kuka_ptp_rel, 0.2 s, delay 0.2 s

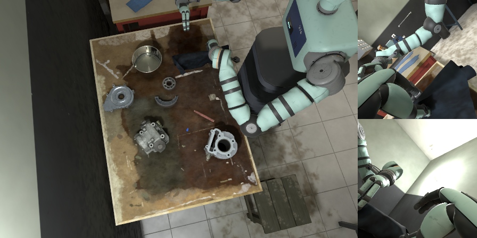R joints 39 28 0 80 145 -96 -34, 523 -133 204, -4 82 -56, 14 56 81, 50, tips 13 9 105, 18 70 105, 4 72 105. L joints 59 36 -48 113 92 -73 12, 419 -35 153, 2 -18 -98, -12 98 -18, 9, tips 13 -24 106, 17 -45 106, 1 -45 106. Torso joints 209. Base. Camera 633 538 1145, -3 -26 -97, -100 10 1

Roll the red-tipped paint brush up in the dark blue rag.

R: PTP_REL {A1 0.73, A2 3.35, A3 -1.71, A4 2.27, A5 -5.79, A6 3.12, A7 5.97}
R: GRIP(49.7)
R: SET_thumb({thumb_x 0.0, thumb_y -6.2, thumb_z 0.0})
R: SET_index({index_x 0.0, index_y 5.9, index_z 0.0})
R: SET_middle({middle_x 0.0, middle_y 1.6, middle_z 0.0})
L: PTP_REL {A1 2.19, A2 -0.84, A3 -2.06, A4 -1.26, A5 1.42, A6 -4.78, A7 3.33}
L: GRIP(0.0)
SET_torso({t1 -1.1})
